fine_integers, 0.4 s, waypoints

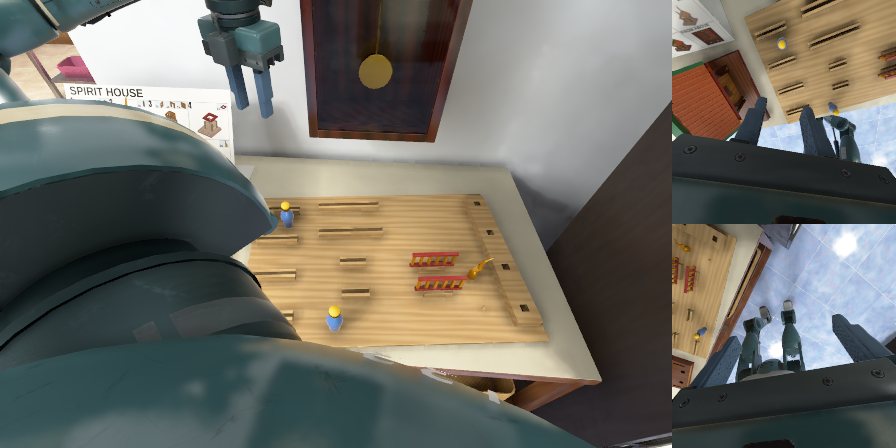R 382 -166 455, 0 0 -100, 0 -100 0, 110. L 303 514 366, 0 0 -100, 30 -95 0, 41. Base. Head 49 49. Camera 81 59 628, 44 50 -75, 75 -66 0
38194,-16604,45493,31413,8,5,11000,30336,51440,36631,-31012,-4813,-29,4109,0,0,0,8508,8484

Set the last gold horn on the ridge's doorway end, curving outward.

38206,-16613,45456,31418,4,-5,11000,38762,39674,31703,-31481,-250,24,4109,-4,4,-2,8505,8483
